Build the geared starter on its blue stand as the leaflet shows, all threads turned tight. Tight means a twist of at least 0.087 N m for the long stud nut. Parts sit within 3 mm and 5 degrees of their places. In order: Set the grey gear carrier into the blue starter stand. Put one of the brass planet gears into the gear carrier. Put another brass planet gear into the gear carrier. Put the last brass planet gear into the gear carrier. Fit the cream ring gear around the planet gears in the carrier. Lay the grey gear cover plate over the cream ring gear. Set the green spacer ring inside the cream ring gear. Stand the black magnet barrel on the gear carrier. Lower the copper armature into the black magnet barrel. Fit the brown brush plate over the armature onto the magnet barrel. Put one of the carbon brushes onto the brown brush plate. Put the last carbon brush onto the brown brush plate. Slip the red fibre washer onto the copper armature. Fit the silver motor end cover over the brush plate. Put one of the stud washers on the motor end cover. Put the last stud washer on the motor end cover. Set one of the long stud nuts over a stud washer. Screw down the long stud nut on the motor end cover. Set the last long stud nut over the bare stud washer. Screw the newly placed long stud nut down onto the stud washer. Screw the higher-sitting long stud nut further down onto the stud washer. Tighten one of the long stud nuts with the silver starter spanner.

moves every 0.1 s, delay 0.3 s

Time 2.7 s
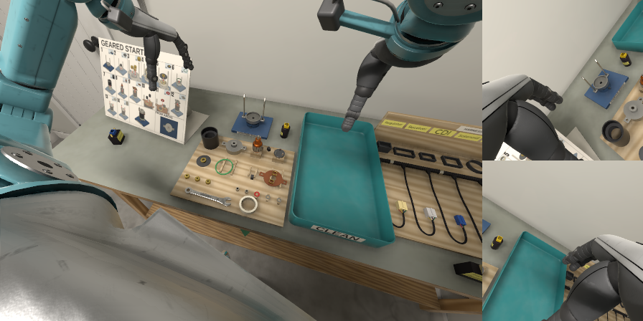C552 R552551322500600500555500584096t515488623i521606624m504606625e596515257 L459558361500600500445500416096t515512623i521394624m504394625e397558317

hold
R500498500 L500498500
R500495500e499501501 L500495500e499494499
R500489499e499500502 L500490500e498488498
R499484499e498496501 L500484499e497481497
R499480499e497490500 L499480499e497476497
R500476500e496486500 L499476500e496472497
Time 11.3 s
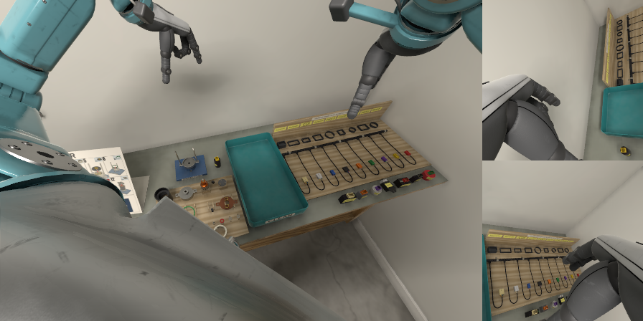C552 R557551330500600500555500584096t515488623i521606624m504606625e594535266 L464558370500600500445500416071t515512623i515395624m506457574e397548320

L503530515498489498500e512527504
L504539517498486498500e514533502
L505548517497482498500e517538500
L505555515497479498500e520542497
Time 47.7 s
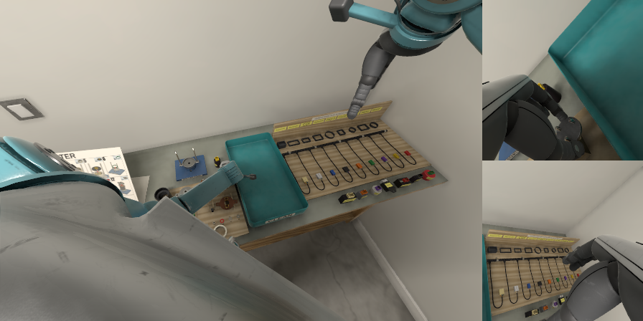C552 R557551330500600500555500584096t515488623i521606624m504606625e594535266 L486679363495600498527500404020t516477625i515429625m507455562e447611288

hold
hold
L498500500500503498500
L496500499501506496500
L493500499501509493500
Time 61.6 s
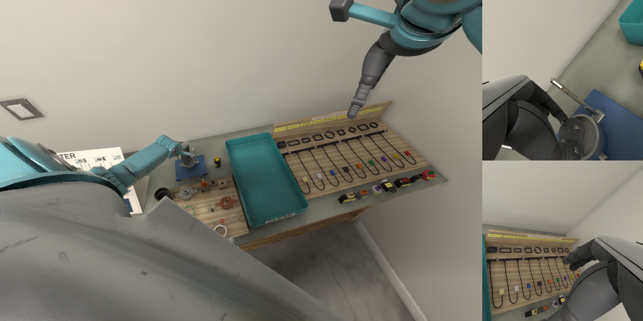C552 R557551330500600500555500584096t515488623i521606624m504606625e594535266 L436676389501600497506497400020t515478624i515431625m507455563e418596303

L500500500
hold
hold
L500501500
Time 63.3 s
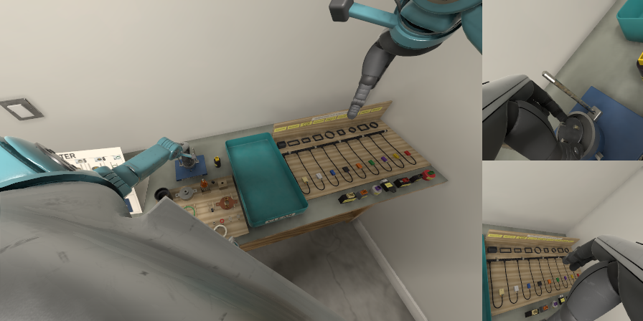C552 R557551330500600500555500584096t515488623i521606624m504606625e594535266 L437679389501600497506497400021t515478624i515429626m507455563e420597303

L500460500m500501506
L500452499m500500506
L500455500m500500506
L500467500m500500506
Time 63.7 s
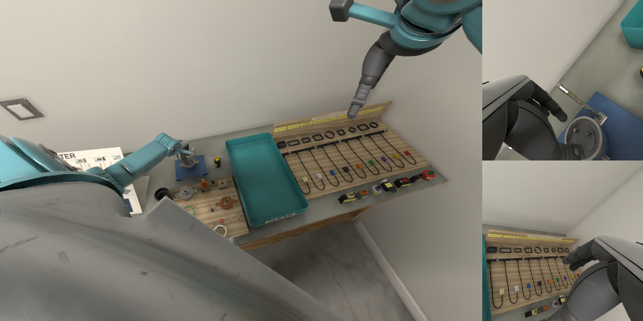C552 R557551330500600500555500584096t515488623i521606624m504606625e593535266 L437671389501600497506497400024t515480624i515426625m507455563e416595302

L500482500
hold
hold
hold
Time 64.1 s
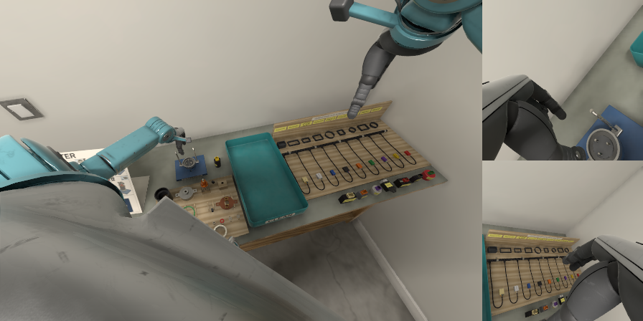C552 R557551330500600500555500584096t515488623i521606624m504606625e594535266 L437654389501600497506497400028t515483624i515423625m507456572e407589301

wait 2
Lt500503501i500496501
Lt500512501i500486501
Lt500522501i500478500
Lt501525499i501477498
Lt501518497i501485497
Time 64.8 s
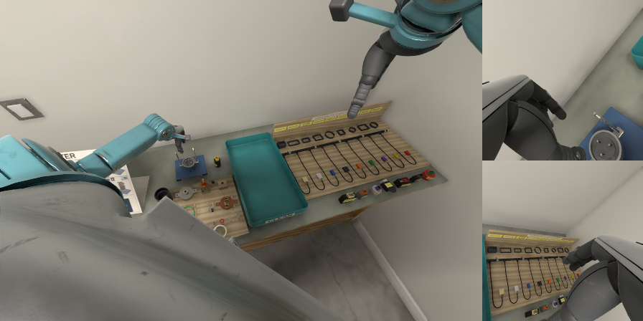C552 R557551330500600500555500584096t515488623i521606624m504606625e594535266 L437652389501600497506497400030t515484624i515422626m507456574e406589301

hold
Li500497499
hold
hold
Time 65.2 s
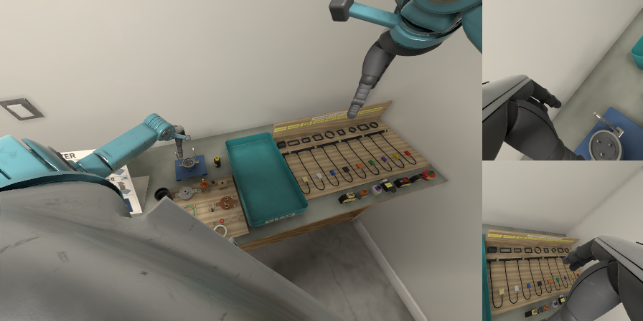C552 R557551330500600500555500584096t515488623i521606624m504606625e594535266 L437652389501600497506497400067t515509624i515397625m507456574e406589301

hold
hold
hold
hold
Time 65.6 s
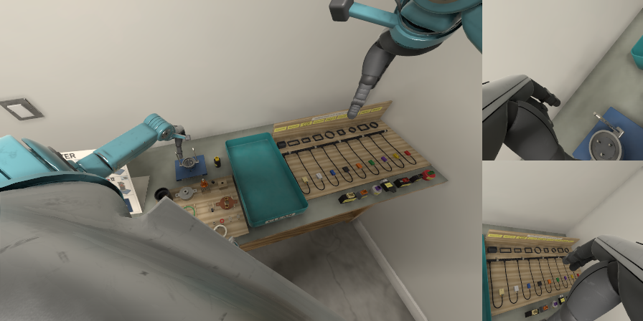C552 R557551330500600500555500584096t515488623i521606624m504606625e594535266 L437652389501600497506497400071t516512623i515395624m507456574e406589301

L498504490500499501500t500492502i500502501
L496508479500498502500t500486502i500507502
L495512468500496502500t500484499i500511501
L495514462500495503500t500487495i500512501
L494515459500495503500t500489488i500511495
L494515459500495503500t500489484i499511488
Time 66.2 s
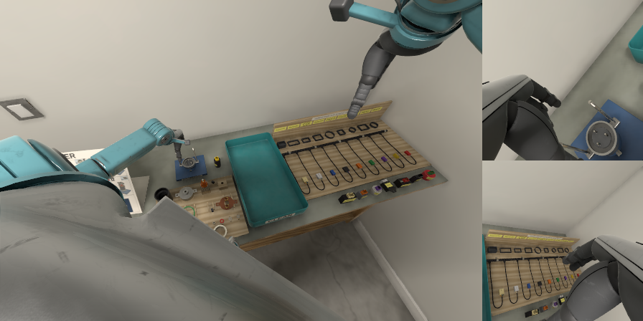C552 R557551330500600500555500584096t515488623i521606624m504606625e593535266 L435655383499600497508497400060t516503624i515399625m507456574e405589298

L494516460500495503500t500490487i500512482
L494516460500496503500t501488492i501511486
L494516460500496503500t501489497i502510493e498503468
L493515460500495503500t501495499i502511498
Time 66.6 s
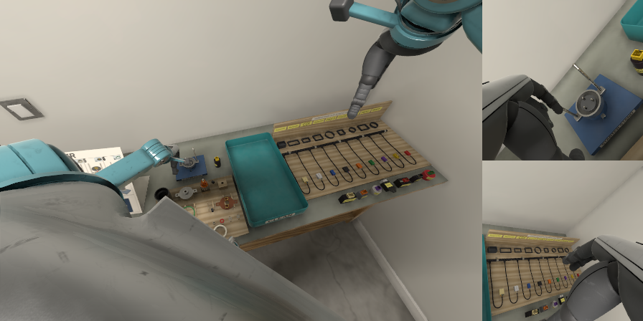C552 R557551330500600500555500584096t515488623i521606624m504606625e594535266 L433661366495600497515498401035t516487611i515416618m507456574e402592285

L494515459500495503500i501505500
L494515459500495503500t500501500i501505500
L494516460500495504500i500503500
L494516460500495504500t500499500
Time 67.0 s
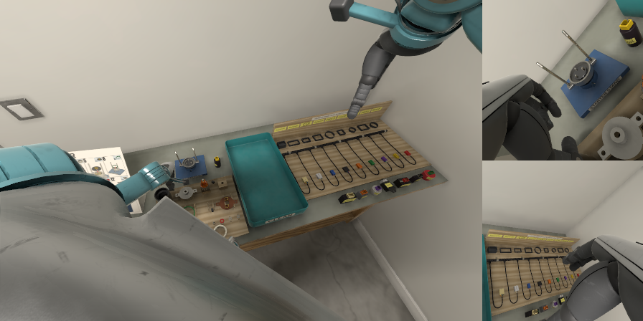C552 R557551330500600500555500584096t515488623i521606624m504606625e594535266 L430667349491600497522499402018t517477606i517430607m507456574e401594271

L494516460500495503500t500496500e506498469
L494515459500496503500t500499500
L493515459500496503500t500498499i500503499m500500499
L493516460500495503500t500499500i500500501m499500500
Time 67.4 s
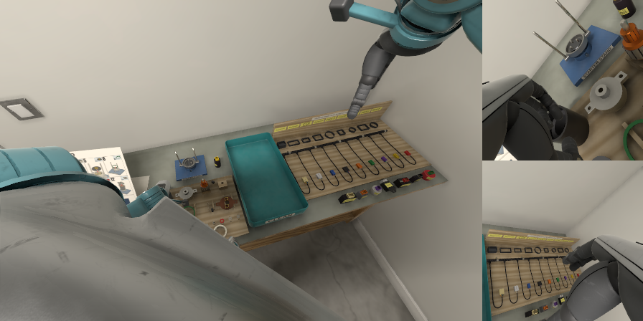C552 R557551330500600500555500584096t515488623i521606624m504606625e594535266 L427674332486599496529500404017t517477606i517433607m507456574e404596256

L494516460500495503500t500498500i500502500
L494515461500495503500i500499501m500500501e507495478
L495513466500496503500i500499500e500493488
L496510474500497502500e500495492
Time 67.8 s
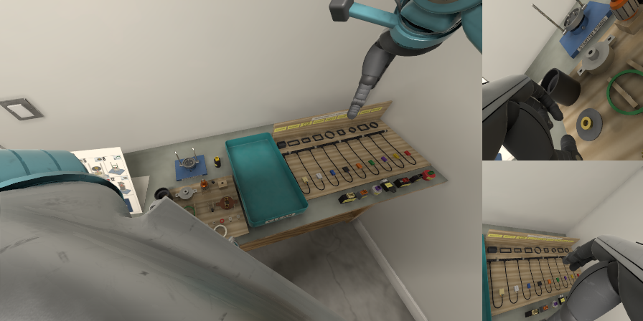C552 R557551330500600500555500584096t515488623i521606624m504606625e594535266 L424680316483598496535502406014t517474606i517434608m506456573e408594243

L498505486
hold
hold
hold
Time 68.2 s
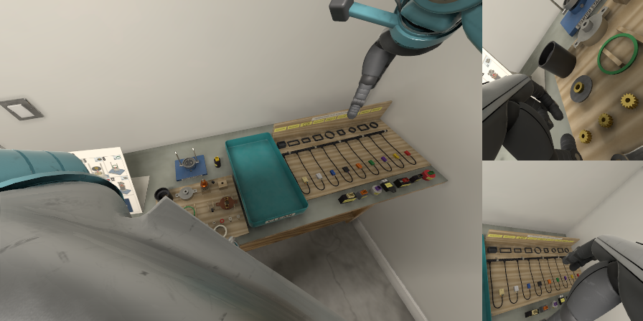C552 R557551330500600500555500584096t515488623i521606624m504606625e594535266 L422685303480598495540503408013t517473606i517433608m506456574e410592236

hold
L500508500
L499516500
L500520500
L500519501e504509511
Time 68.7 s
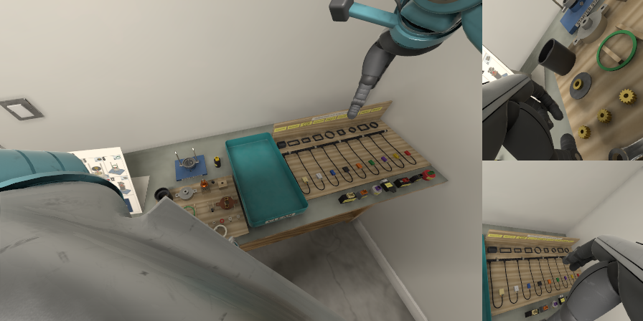C552 R557551330500600500555500584096t515488623i521606624m504606625e594535266 L422685302480598495540503408013t517473606i517433608m506456574e410592235

L500514500e501506510
L499509500e500504507
hold
hold
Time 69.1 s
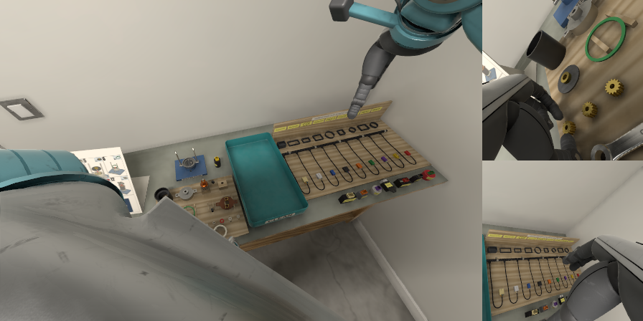C552 R557551330500600500555500584096t515488623i521606624m504606625e593535266 L422693302480598495540503408013t517473606i517433608m506456574e413595238

L500501500
hold
hold
Lt501495500i501505500
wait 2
Li500505500
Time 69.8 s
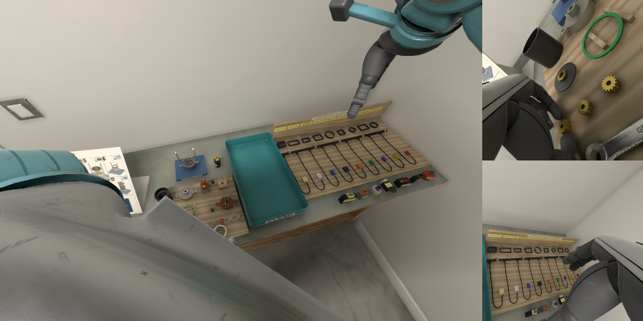C552 R557551330500600500555500584096t515488623i521606624m504606625e593535266 L422694302480598495540503408013t517473606i517433607m506456574e413596239

hold
Lt500498500i500504500
Lt500497500i500505500
Lt500501500i500501500
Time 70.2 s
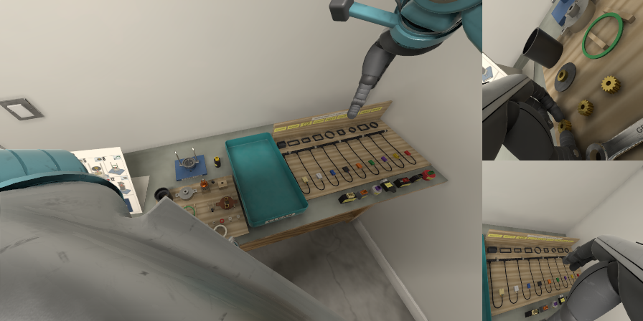C552 R557551330500600500555500584096t515488623i521606624m504606625e593535266 L422694302480598495540503408006t517469606i518439607m506456574e413596239

Lt500499499i500502499m500500498
Li501502498m500500497
Lt501497499i501504499
Lm500500497
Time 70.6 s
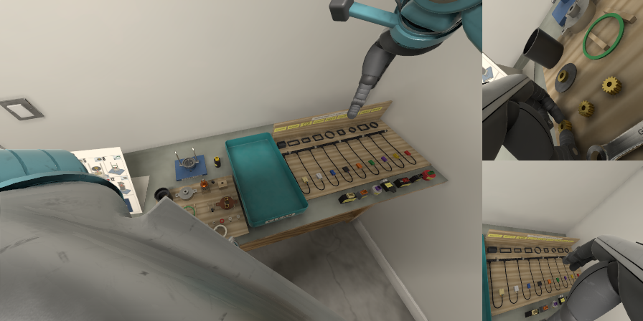C552 R557551330500600500555500584096t515488623i521606624m504606625e593535266 L422694303480598495540504408005t517468606i518441608m507456574e413596239

Lm500500497
Lt500497499m500500497
Lm500500497
hold
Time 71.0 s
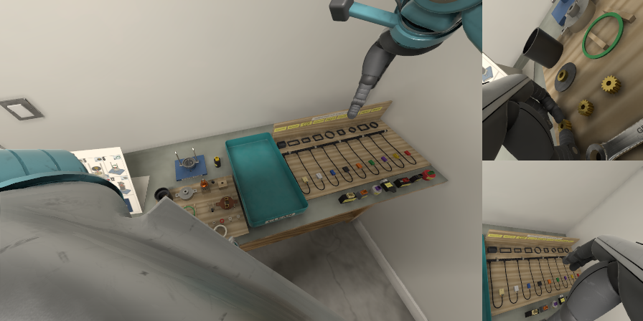C552 R557551330500600500555500584096t515488623i521606624m504606625e593535266 L422694302480598495540503408003t518467606i519441607m507456571e413596239

L500496500m500500497
L500489502
L501479513t500498499m500500498
L503473525t500499500i500503499
L505473539m500500501
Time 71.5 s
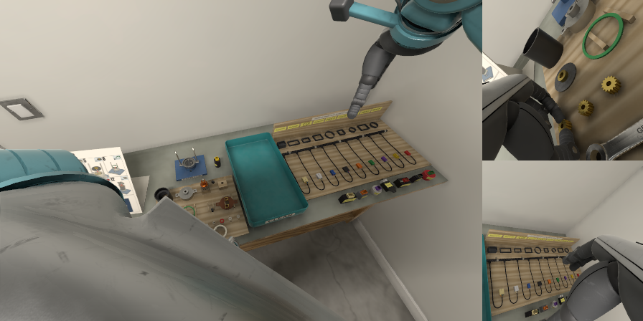C552 R557551330500600500555500584096t515488623i521606624m504606625e594535266 L422694302480598495540503408003t518467606i519441608m507456567e412595239

L507475548m500500502
L508476552500499501500t500499499e496510535
L507476553
L507477553
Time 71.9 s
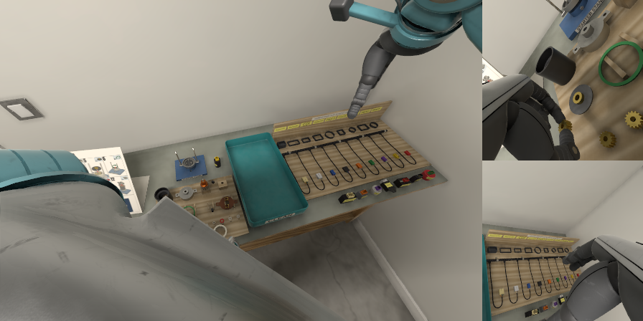C552 R557551330500600500555500584096t515488623i521606624m504606625e593535266 L423684312480598495540503408003t518467607i518441608m507456565e409595242

L507477553
L507477553501500500500
L507477553e506505542
L507477552e507503544
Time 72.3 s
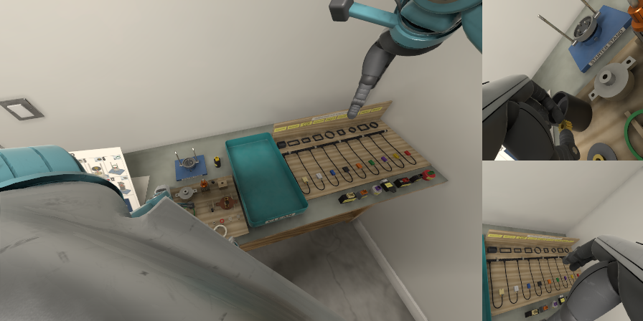C552 R557551330500600500555500584096t515488623i521606624m504606625e594535266 L426674334479598494541504409003t518467607i518441608m507456567e408599257

L507476553e510502544
L508476552e514501544
L508477552501499500500e516498544
L507482552
